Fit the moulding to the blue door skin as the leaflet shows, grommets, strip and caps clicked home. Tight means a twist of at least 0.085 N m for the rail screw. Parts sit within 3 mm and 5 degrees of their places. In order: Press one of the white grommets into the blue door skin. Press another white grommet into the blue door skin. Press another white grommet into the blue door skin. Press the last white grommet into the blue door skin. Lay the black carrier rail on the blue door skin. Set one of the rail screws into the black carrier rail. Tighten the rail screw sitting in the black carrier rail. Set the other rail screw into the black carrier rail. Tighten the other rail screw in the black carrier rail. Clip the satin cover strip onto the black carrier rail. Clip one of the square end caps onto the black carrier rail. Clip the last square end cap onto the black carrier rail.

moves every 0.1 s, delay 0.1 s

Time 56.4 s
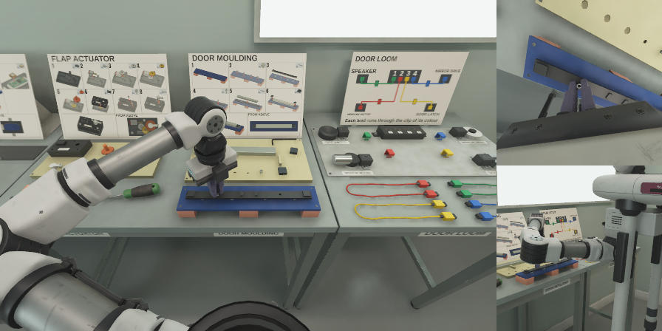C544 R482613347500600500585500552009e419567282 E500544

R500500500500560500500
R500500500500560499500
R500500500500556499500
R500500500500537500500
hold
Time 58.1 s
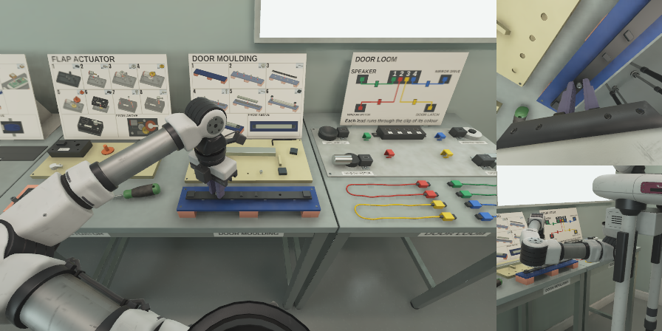C544 R482613347500600500582500442016e419570283 E500544

R500500500500448500500
R499500500500441501500
R500500500500440501500
R500500500500440500500
R500500500500440500500
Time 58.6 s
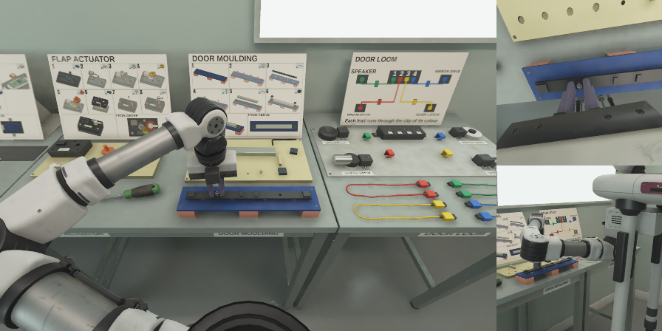C544 R482613347499600500598500520016e419565282 E500544

R500500500500440500500
R500500500500440500500
R500500500500440500500
R500500500500440500500
R500500500500440501500
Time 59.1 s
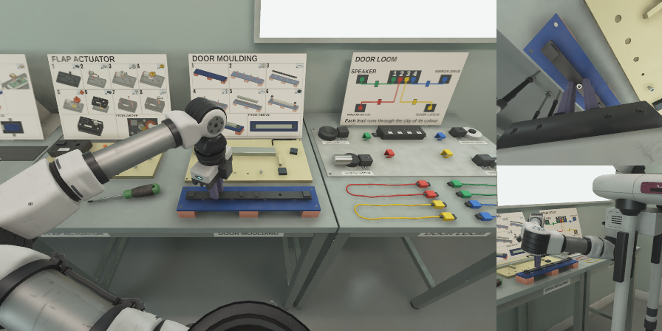C544 R482613347500600500532500595016e420559281 E500544

R500500500500440501500
R500500500500440501500
R500500500501440500500
R500499499501440500500
R500499499500440500500e504485497
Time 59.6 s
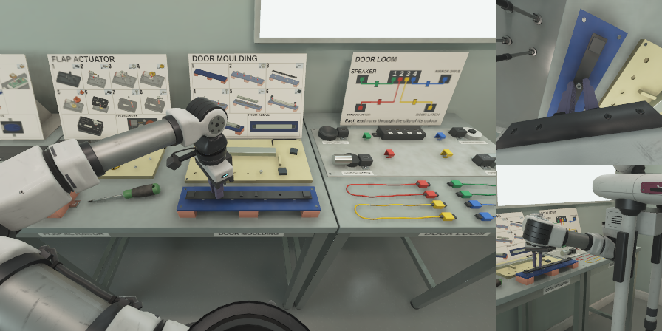C544 R482613347500600500435500576016e421550279 E500544

R500500500500440500500
R500500501500440501500e501499501
R500500500500440501500e500501500
R501500500500440500500e499503500
R500500500500439500500e499501499
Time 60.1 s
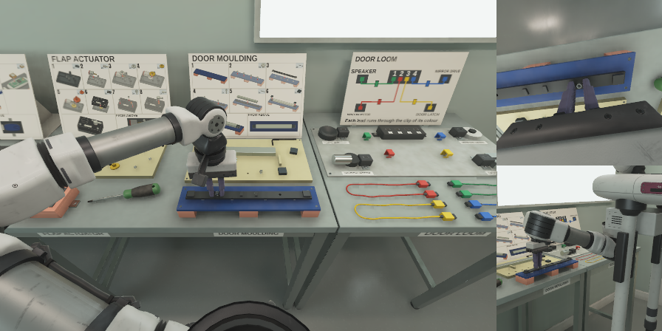C544 R482613346500600500402500482016e423546279 E500544

R500500500500440501500e500499500
R500500500500440501500e499504501
R500500500500440501500e501499501
R500500500500440500500
R500500500500440501500e503491499
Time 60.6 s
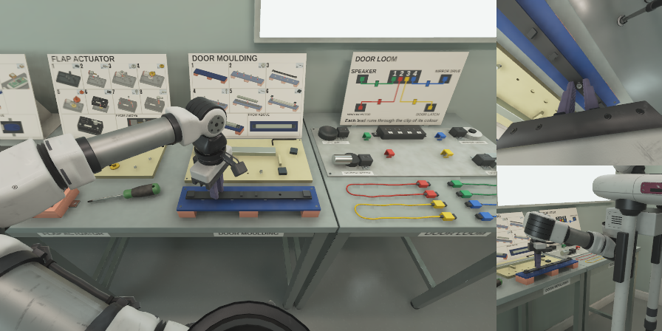C544 R482613346500600500466500406016e422546278 E500544

R500500500500440501500e500500500
R501500500500452500500
R500500500500474500500
hold
hold
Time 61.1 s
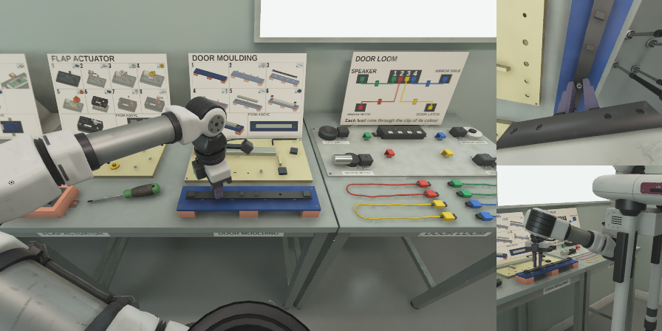C544 R482613346500600500548500412016e423543278 E500544

R500500500500500500484
hold
hold
hold
hold
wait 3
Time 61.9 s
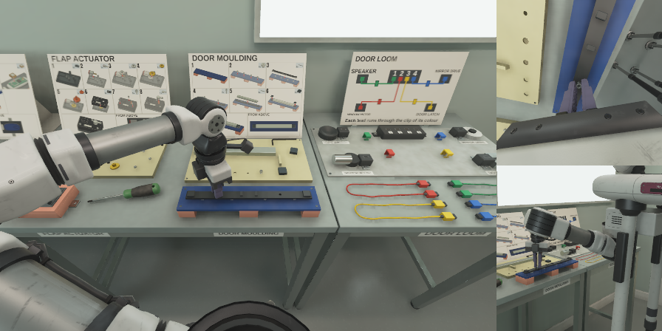C544 R482613347500600500549500413009e423543278 E500544

R500500500
hold
R500500500500513500500
R500500500500535500500
R500500500500553500500e494520503
R500500500500559499500
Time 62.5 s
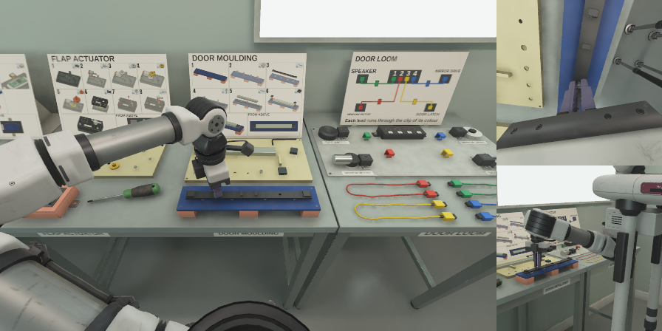C544 R482613347500600500530500405009e423545278 E500544

R500500500499560499500
R500500500500560499500
R500500500500560500500
R500500500500560500500
R500500500500560499500
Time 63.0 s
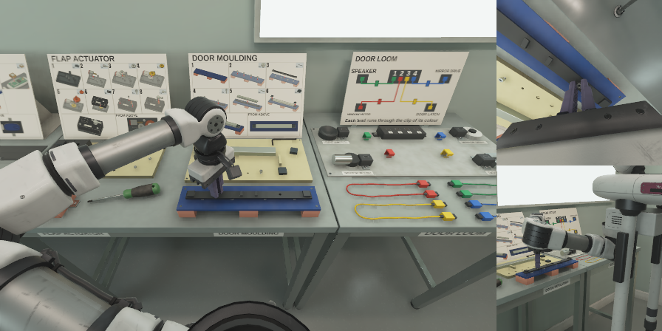C544 R482613346500600500434500425009e421554280 E500544

R500500500500560499500
R500500500500560499500
R500500500500560500500
R500500500500560499500e499516503
R500500500500560499500
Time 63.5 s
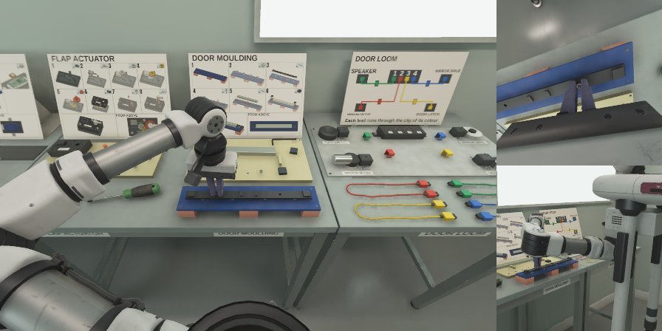C544 R482613347500600500402500519009e420561281 E500544

R500500500500560499500
R500500500500560500500
R500500500500560500500e500503501
R500500500500560500500e500495499
R500500500499560499500
